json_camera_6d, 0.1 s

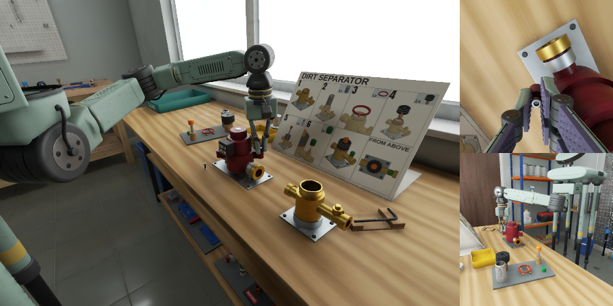R 93 -21 686, 7 89 45, -99 10 -5, 9. Base. Camera 390, -7 -89 -45
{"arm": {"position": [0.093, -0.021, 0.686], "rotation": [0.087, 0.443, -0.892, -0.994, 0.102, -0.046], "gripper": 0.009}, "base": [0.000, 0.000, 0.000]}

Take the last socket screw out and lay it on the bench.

{"arm": {"position": [0.096, -0.022, 0.686], "rotation": [0.569, 0.334, -0.752, -0.820, 0.309, -0.483], "gripper": 0.007}, "base": [0.000, 0.000, 0.000]}
